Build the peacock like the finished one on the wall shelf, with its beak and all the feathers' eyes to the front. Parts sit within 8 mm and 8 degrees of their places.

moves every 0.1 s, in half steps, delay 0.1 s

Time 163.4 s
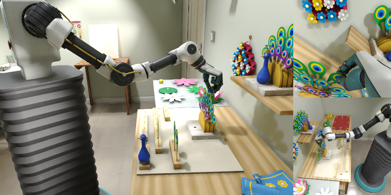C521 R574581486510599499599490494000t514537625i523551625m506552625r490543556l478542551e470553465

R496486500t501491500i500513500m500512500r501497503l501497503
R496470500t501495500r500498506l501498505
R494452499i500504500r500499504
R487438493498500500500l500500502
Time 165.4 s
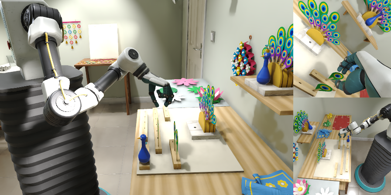C521 R510584450509598483600491502020t515529624i524564625m506565625r490540566l479539559e432562402

R483540488
R496522496498500500500
hold
R500500504
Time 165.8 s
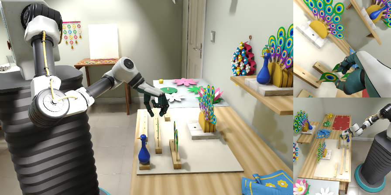C521 R506591447509598482600492503020t515529624i524564625m506565625r490540566l479539559e425560396

hold
hold
R505520508498502502500t500505500i500496500m500495500
R507542509496504502500
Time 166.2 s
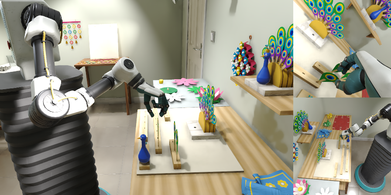C521 R507593447508598481600492503018t515530624i524563625m506564625r490540566l479539559e424562398

R507550509t500505500i500495500m500495500
R505538506t500505500i500495500m500495500
R502522502t500504500i500495500m500495500
Rt500505500i500495500m500495500
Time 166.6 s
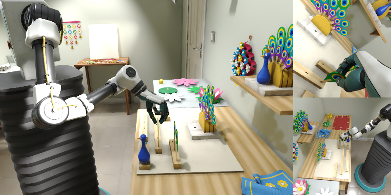C521 R508600448507598480600493501007t515536625i524558625m506558626r490540566l479539559e420568406

Rt500505500i500495500m500494500
Rt500505500i500495500m500495500
Rt500502499i500499499m500499499
R498490504t501509496i499496498m500497497r500500499l500500499
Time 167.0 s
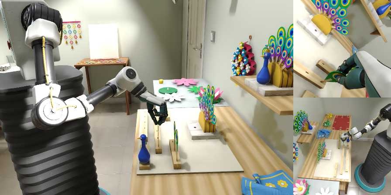C521 R508601448507598480600493501000t515539625i524553626m506552626r490540566l479539559e419569406

R498472504t501515494i498494497m499494496r500500497l500500497
R503450506t502516493i498493497m499493496l501500497
R511430507i498492497m499493496r500500497
R523416508t502515494r500500497l501501498
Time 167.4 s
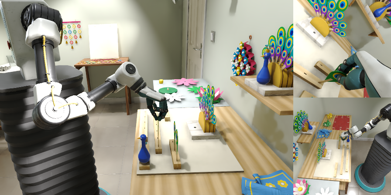C521 R508595448508598480600493501000t515541624i524553625m506553625r490540563l479539557e421567404

R543408510502500500500l500500498
R561408512504500500500m500493497r500500497l500500498
R578410513506500499500r500500497l500500498
R584416512510500499500
